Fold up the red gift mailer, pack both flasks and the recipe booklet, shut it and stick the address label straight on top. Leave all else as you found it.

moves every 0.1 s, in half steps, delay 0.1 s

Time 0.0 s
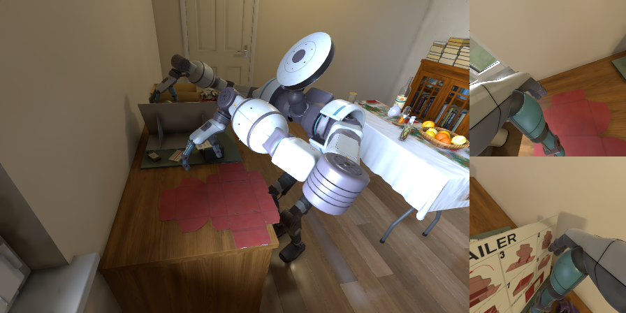C534 R405624561499600500415499447119t521486652i530630654m506630655e496626647 L473626433500600500585500553119t522514652i530370654m506370654e562585352

hold
R500494500 L500494500e496512500
R500482500e498492497 L500482500e489532502
R502468499e497482495 L500468500e484538505
R502454499e498468497 L500456500e485528510
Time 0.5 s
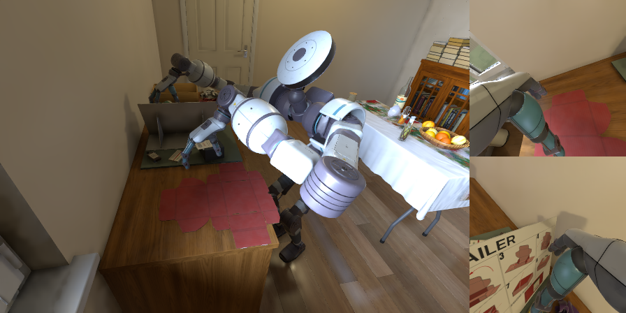C534 R405620561499600500416499446119t521486652i530630654m506630655e495624646 L473622433500600500585500553119t522514652i530370654m506370654e560589352

R501446502500500500500e496456498 L503446501498500501500e484518512
R500438500e494450499 L501440502e484510515
R500446500e497454499 L500448500e487502513
R499454498e499458498 L500458500e491496513
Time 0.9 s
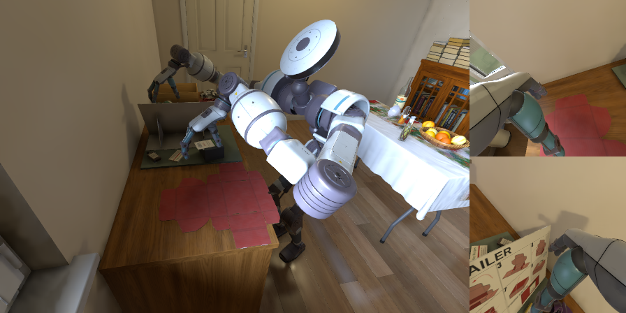C534 R405609561499600500416499446119t521486652i530630654m506630655e494614646 L473611433499600500585501553119t522514652i530370654m506370654e557592355

R498458501500500500500e500458500 L500458500e493492512
R500458500e500460500 L500458500e491492513
R500464500e500464500 L500464500e493492512
R500464500e499466498 L500466500e493494512
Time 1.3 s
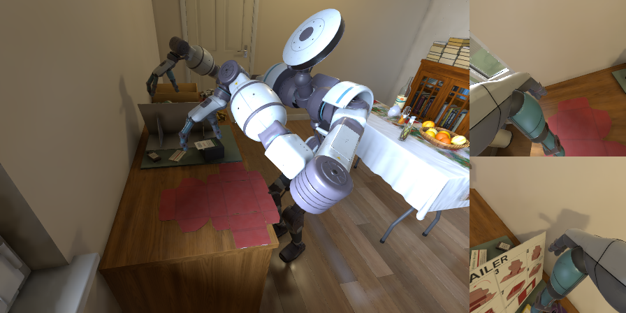C534 R405601561499600500416499447119t521486652i530630654m506630655e494606646 L473602433499600500585501553119t522514652i530370654m506370654e556590357

R500464500e499466498 L498466501e493496514
R499464498e501466497 L499466498e492502517
R499474498e501470497 L499474498e493510519
R499486498e501484497 L500488500501500497500e490526521
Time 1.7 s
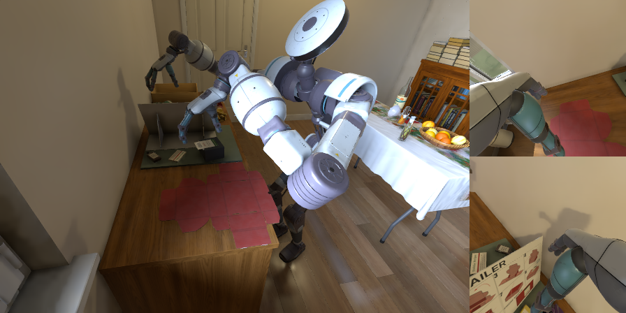C534 R405593561499600500415499447119t521486652i530630654m506630655e494599645 L473595433499600500585501553119t522514652i530370654m506370654e555590360

Re501498497 Le489528516
hold
hold
hold
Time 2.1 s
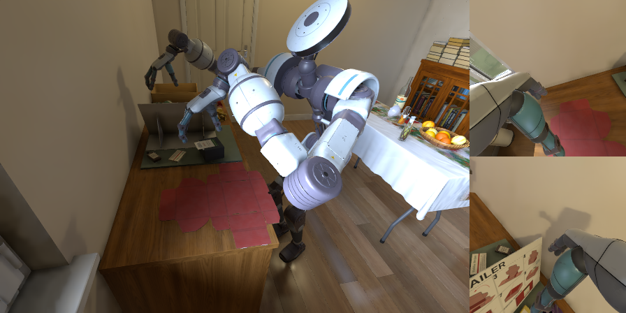C534 R404594561499600500416499447119t521486652i530630654m506630655e494599645 L473596433501600500585499553119t522514652i530370654m506370654e553594362

hold
B499501499
B495505496
B491510492
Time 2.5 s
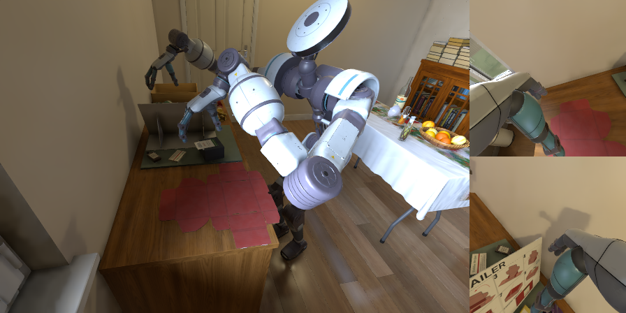C534 R405594562499600500415499447119t521486652i530630654m506630655e496599645 L473596433501600500585499552119t522514652i530370654m506370654e554594362

B486516488
R507494500 B481521484
B477525481
B474529477
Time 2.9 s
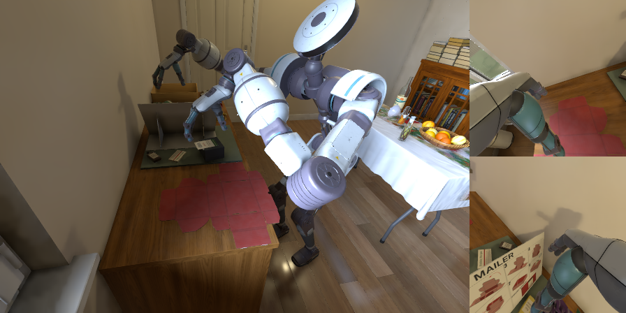C534 R418593567499600500413499450119t521486652i530630654m506630655e511599647 L480596436501600500587499549119t522514652i530370654m506370654e557594362

B471532475
B468536472
B466538471
B465540469
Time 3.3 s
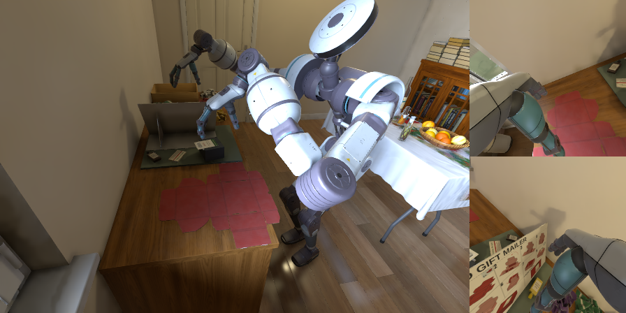C534 R440594577499600500410499457119t521486652i530630654m506630655e540599649 L493596441501600500591499542119t522514652i530370654m506370654e564594361

B465540469
B464540469
B465540469
B466539470
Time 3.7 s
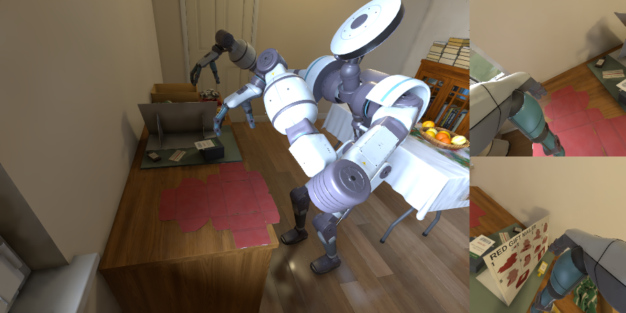C534 R468593585499600500406499465119t521486652i530630654m506630655e573599648 L508596444501600500594499534119t522514652i530370654m506370654e571594359

B468537472
B470533474
B473530476
B476526479
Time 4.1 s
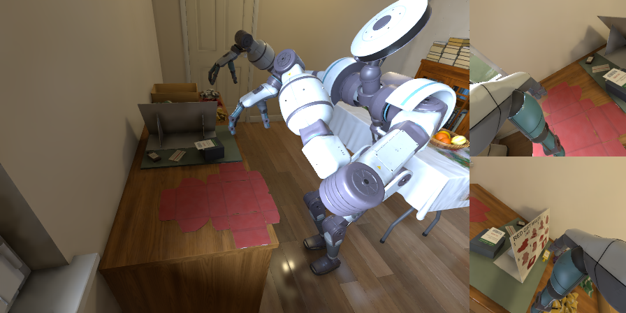C534 R492593589498600500404499473119t521486652i530630654m506630655e601600644 L521595446500600500596500526119t522514652i530370654m506370654e577594356

B480522483
B484517487
B489512491
B494507495
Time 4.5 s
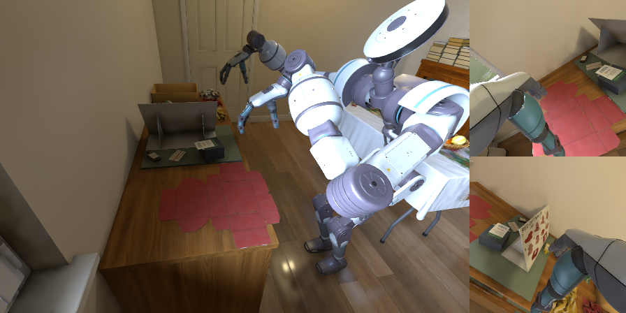C534 R505593591498600500403499477119t521486652i530630654m506630655e616600642 L528595447500600500597500523119t522514652i530370654m506370654e581594355

hold
hold
hold
hold
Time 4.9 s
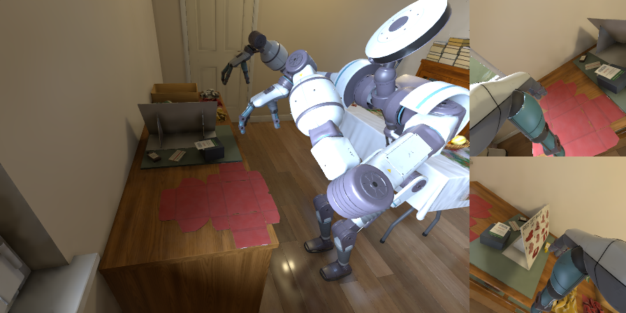C534 R505594591499600500403499477119t521486652i530630654m506630655e617599641 L528596447501600500597499522119t522514652i530370654m506370654e581594355

hold
hold
Ri499500500m500494500
Ri496500500m500465495
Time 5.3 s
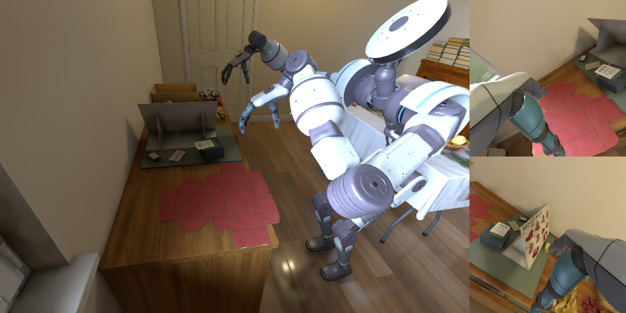C534 R505593591499600500403499477119t521486652i530630654m506629654e617599641 L528595447501600500597500522119t522514652i530370654m506370654e581594355

Ri493500499m501435470
Ri493500499m502437449
Rm503462447
hold
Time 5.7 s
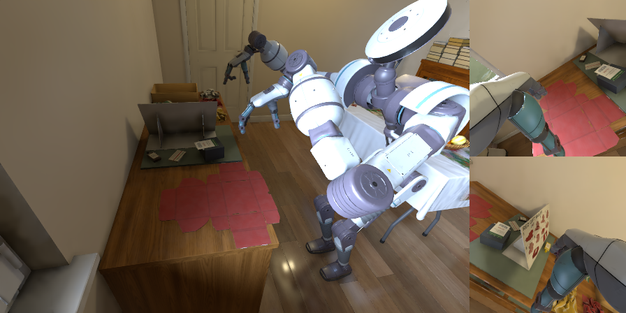C534 R505593591499600500403499477087t521486652i522629653m508557606e617599641 L528595447501600500597500522119t522514652i530370654m506370654e581594355

Rm501497487
Rm500499496
hold
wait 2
R510514460 L487526494498522501500t500498501i500502501m500502500e525490465
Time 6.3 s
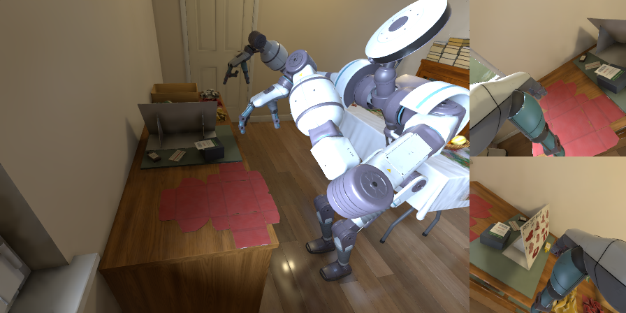C534 R505593591499600500403499477085t521486652i522629653m508554593e617599641 L528595447501600500597499522119t522514652i530370654m506370654e581594355

R522528422 L474554488497544502500t500495501i500505501m500506500e548500438
R527534397 L468570480498556504500t500492501i500508501m500509500e559522436
R526530396500502500500 L468570480499556503500t500490501i500509500m500510500e557542447
R528534399 L468570483499556503500t500490500i500510500m500511500e552558462
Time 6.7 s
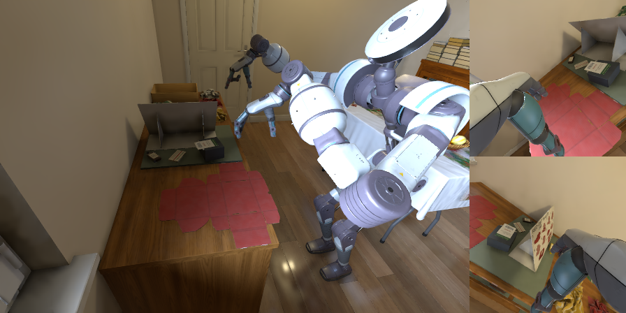C534 R509599576499600501403499477085t521486652i522629653m508554593e617598642 L523606445499600497600501493109t522507653i530378655m506377654e590597344

R526532410 L467570485499556503500t500490500i500510500m500511500e548562472
R516522443 L467572485498556504500t500493501i500504501m500502500
R507508477 L468570483499556506500t499499500i500500499m500501500
L468572483500556504500t499498500i500502500m500502500
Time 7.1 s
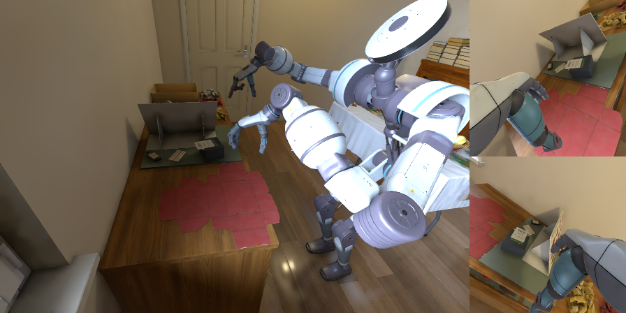C534 R514604561499600501402499478085t521486652i522629653m508554593e616591643 L516619442496600496589502455089t522496654i530387655m506386654e598607340

L468572483499556503500t500493500i500504500m500504500
L466570484498556504500t501481500i500511501m500507500
L466572484498556504500t500501500i500501500m500501500
L469578484499554503500
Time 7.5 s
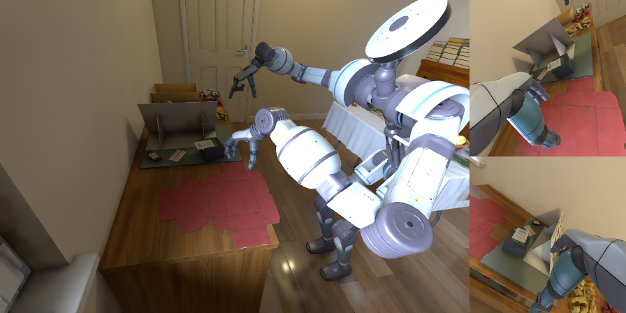C534 R514604561499600500402499478085t521486652i522629653m508554593e616592642 L510633439492600496564502423072t522485654i530394655m506391654e602612339

L473584487498550501500i500495499
L479584490498536501500
L487580494498522501500e502526511
L495576496498510501500
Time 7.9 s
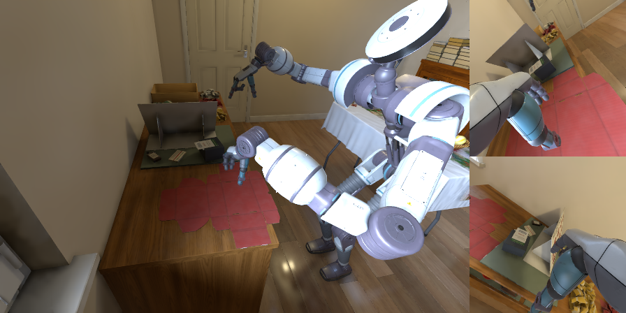C534 R514604561499600500402499478085t521486652i522629653m508554593e616592642 L505650437490600498538502408085t521495654i530390654m506390654e602619342

R500498500 L499568498
L500544500
hold
hold
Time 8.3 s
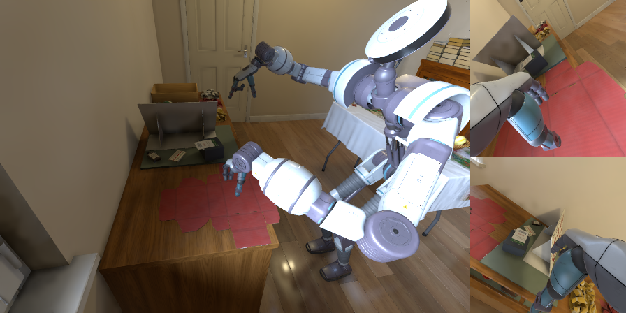C534 R514604561499600500402499478085t521486652i522629653m508554593e616591642 L504662436490599498535502406085t521495654i530390654m506390654e603623343

hold
hold
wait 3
R500502500
R501504497
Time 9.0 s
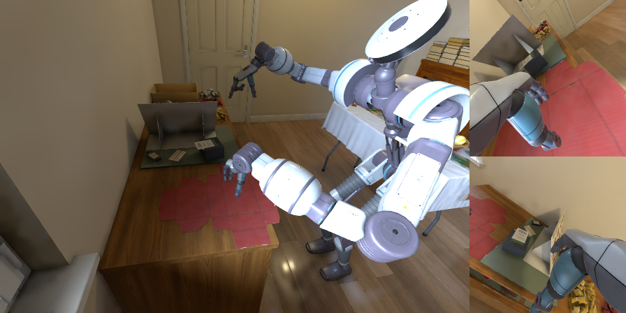C534 R514604561499600500402499478085t521486652i522629653m508554593e616592642 L504662437490599498536502407085t521495654i530390654m506390654e603622343

R501506494499502498500
R500508493e497506499
R502510492496502498500e495514496
R501512490496502498500e495518496
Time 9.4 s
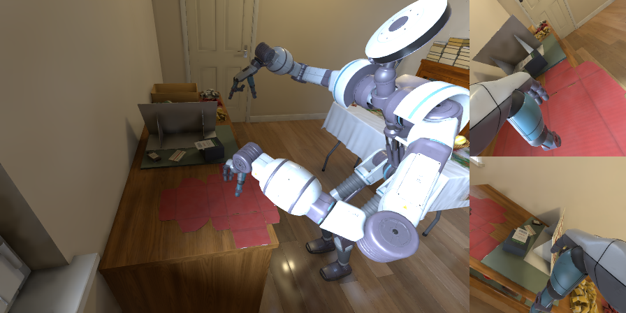C534 R514605560500600499402500479085t521486652i522629653m508554593e616593642 L504661436490599498536502407085t521495654i530390654m506390654e603622343

R500514486496502498500e492514495
R500516481496504498500e490516495
R502520477495504496500e490518495
R501522476495502496500e488520493
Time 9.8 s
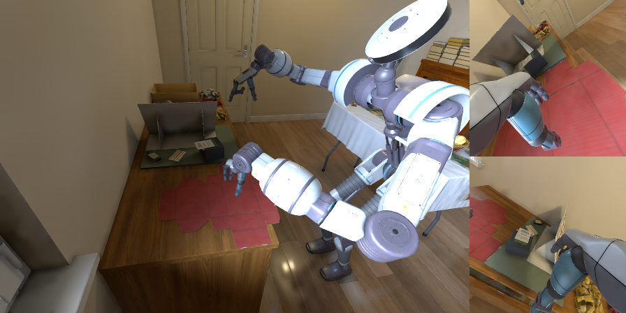C534 R514608557502600496402501481085t521486652i522629653m508554593e614595641 L504662437490599498536501407085t521495654i530390654m506390654e603623343

R502524473493502497500e486520490
R502524470493504497500e486524490
R502524466493504497500e484526489
R501524461493502497500e480524487
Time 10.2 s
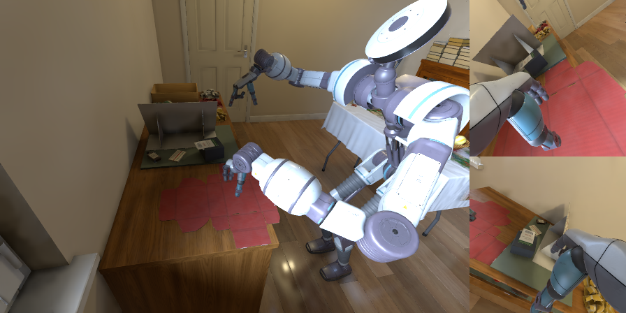C534 R515613551504600492401503483085t521486652i522629653m508554593e611600639 L504662437490599498536501407085t521495654i530390654m506390654e603622343

R503526456494502494500
R504526450494502494500
R504524447492502495500e472524482
R505524445493502497500e473520484
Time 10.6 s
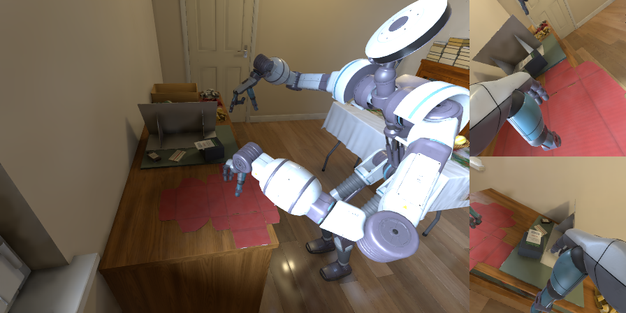C534 R516618541508599488401506484085t521486652i522629653m508554593e605605635 L504662437490599498536501407085t521495654i530390654m506390654e603622343

R506522442493502497500e469516482
R507522436495500496500e462518477
R507520434495500496500e461518475
R508518431495500496500e458512475
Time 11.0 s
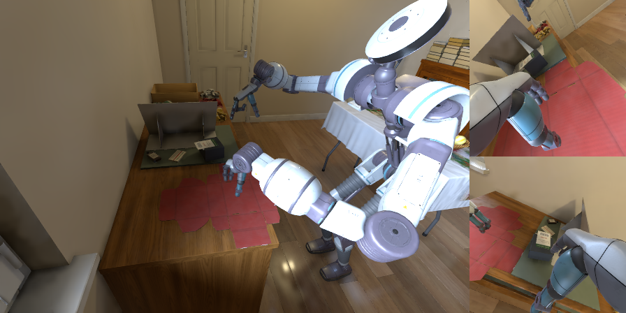C534 R517623529510598484401508485085t521486652i522629653m508554593e597609631 L504662437490599498536501407085t521495654i530390654m506390654e603622343

R510516430495500496500e457510473
R511514429e454506472
R513514428496498498500e455506470
R516512428e453498471
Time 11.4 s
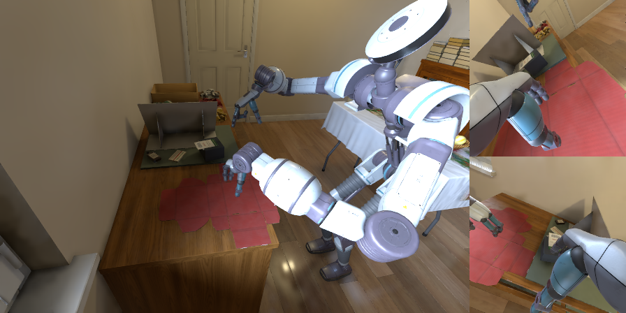C534 R519626515512598482402510485085t521486652i522629653m508554593e588611624 L504662437490599498536501407085t521495654i530390654m506390654e603622343

R519510429499498498500e452494469
R520508430499498498500e451490467
R520508430500498500500e451488467
R522508434500496500500e452486466
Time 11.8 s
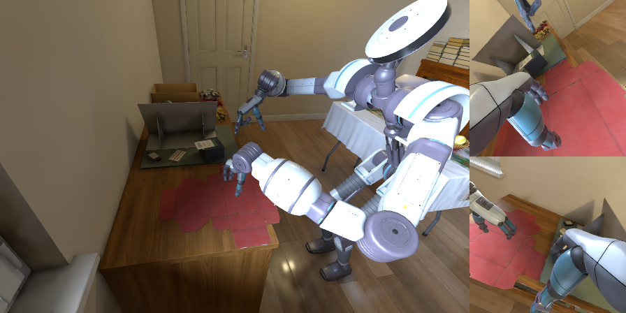C534 R523629500514597481402511484085t521486652i522629653m508554593e578609617 L504662436490599498536501407085t521495654i530390654m506390654e603623343

R521506437501496502500e452480466
R522506441503498501500e452476466
R522506446504498502500e454474465
R523506450504498502500e458470468
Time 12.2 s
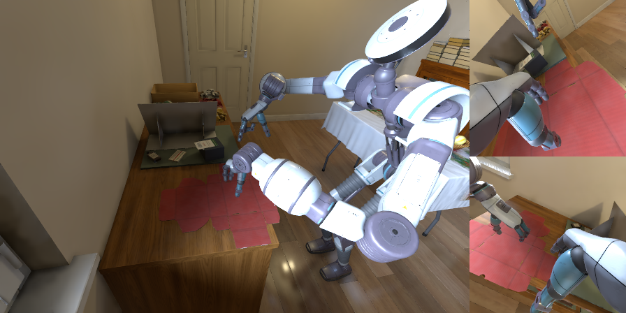C534 R528630487514598483402511482085t521486652i522629653m508554593e568604610 L504662437490599498536501407085t521495654i530390654m506390654e603622343

R523506454505498504500e459466469
R521506458505498504500e461466468
R520506464505498504500e465466470
R520506468507498503500e465464468
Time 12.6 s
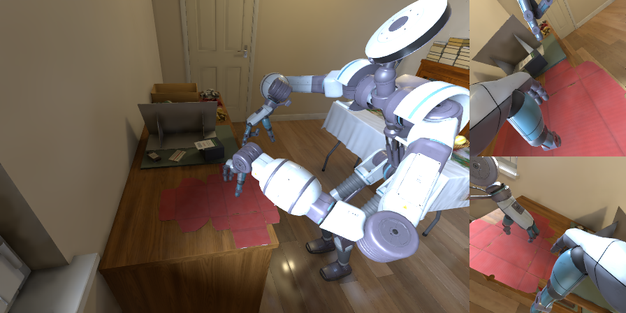C534 R532632478511598487402509481085t521486652i522629653m508554593e560598603 L504662436490599498536501407085t521495654i530390654m506390654e603623343

R518506472508498505500e467462471
R515506476506498506500e472462471
R516506480506500506500e475462476
R514506484505500504500e478462476
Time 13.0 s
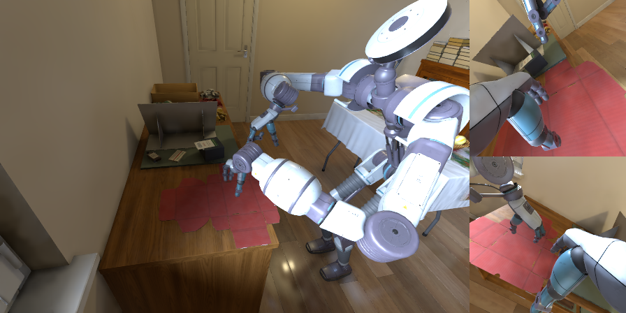C534 R536633473508599491402506480085t521486652i522629653m508554593e554590598 L504662436490599498536501407085t521495654i530390654m506390654e603622343

R510504486505500504500e480462480 L500500500
R508506490505500504500e484468482
R509504492506500506500e484468482
R508504495506500506500e485470481
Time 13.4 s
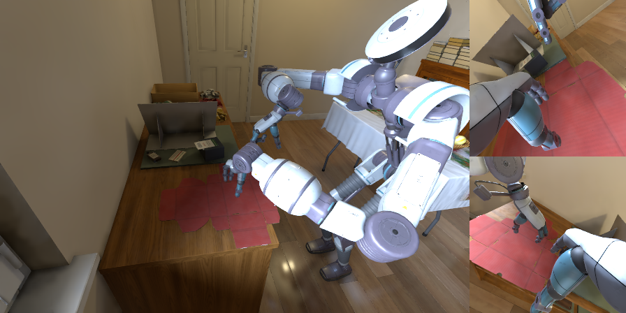C534 R538634471505600495402504481085t521486652i522629653m508554593e550583593 L504662436490599498536502407085t521495654i530390654m506390654e603622343

R507502496505500504500e488470484
R503502498504500502500e491474487
R503504498504500502500e492478491
R503502498504500502500e492482488
